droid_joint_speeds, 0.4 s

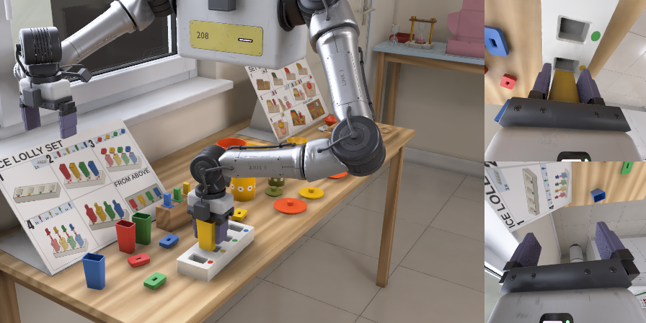R joints 52 32 -47 105 62 -115 54, 512 -188 336, 0 0 -100, 0 100 0, 94. L joints 43 33 -90 110 44 -80 80, 338 105 74, 0 0 -100, 2 100 0, 45. Torso joints 419. Base. Camera 1361 731 747, -82 -44 -38, -48 88 1

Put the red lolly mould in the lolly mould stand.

[0.00, 0.00, 0.00, 0.00, 0.00, 0.00, 0.00, 0.00, 0.04, 0.02, 0.03, 0.09, 0.04, -0.08, 0.03, 0.30, 0.000, 0.000, 0.000, 0.000]
